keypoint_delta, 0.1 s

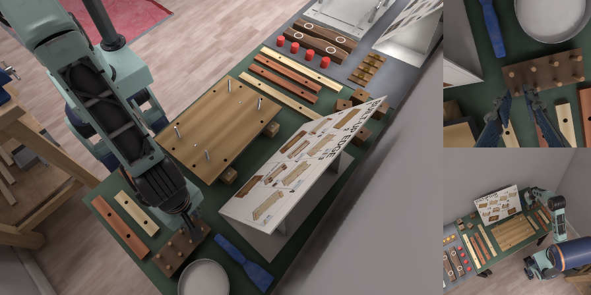R -116 647 147, 2 100 0, -65 1 -76, 26. Base. Camera 706, -4 87 49, 100 5 0

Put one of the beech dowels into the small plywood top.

R499509501500500499500500499
